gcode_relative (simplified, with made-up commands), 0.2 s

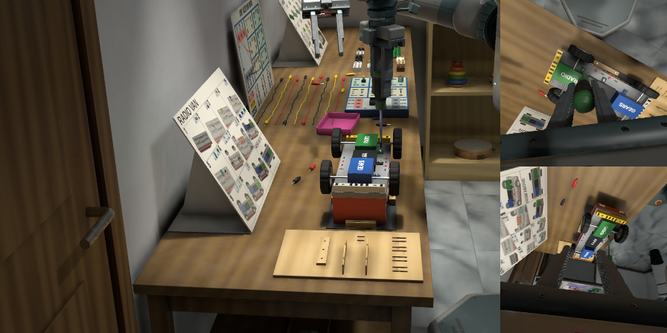R 544 -192 316, 0 66 -75, -100 0 0, 52. L 434 3 255, 0 0 -100, -42 91 0, 29. Base. Camera 718 1789 760, 3 -93 -36, -100 -1 -6

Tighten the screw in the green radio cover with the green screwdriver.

T1 G91 G1 X0.0 Y-0.3 Z0.0
T2 G91 G1 X-0.5 Y-0.4 Z-5.3 A-0.3 B0.0 C2.3 S18.8
